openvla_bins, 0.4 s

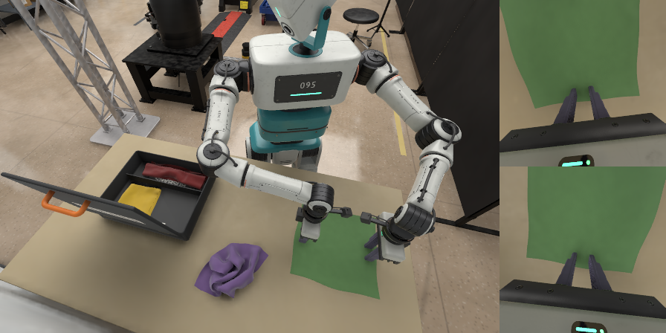R 188 237 779, 2 61 79, -27 77 -58, 30. L 397 283 739, 2 61 80, 27 -77 58, 30. Base. Camera 780, -2 -61 -79

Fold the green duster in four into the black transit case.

128 129 129 128 128 128 59 128 130 130 128 129 129 60 128 128 128
